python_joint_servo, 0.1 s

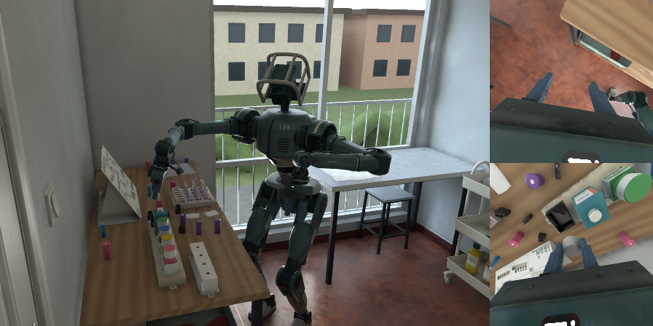R joints 92 30 -93 65 -100 88 -93, 614 -250 183, 13 -18 -98, 79 61 0, 31. L joints 85 71 -81 117 78 -87 27, 444 324 198, 25 5 -97, -31 -94 -13, 70. Torso joints 366. Base. Camera 1618 1010 853, -75 -58 -32, -62 79 1
right.servo_j([1.609, 0.525, -1.626, 1.128, -1.747, 1.542, -1.617])
right.gripper.move(0.031)
left.servo_j([1.491, 1.236, -1.416, 2.041, 1.368, -1.513, 0.470])
left.gripper.move(0.070)
torso.move(0.366)
base.move(0.000, 0.000, 0.000)

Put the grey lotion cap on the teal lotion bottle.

right.servo_j([1.603, 0.393, -1.621, 1.003, -1.750, 1.529, -1.651])
right.gripper.move(0.016)
left.servo_j([1.491, 1.236, -1.416, 2.043, 1.368, -1.514, 0.472])
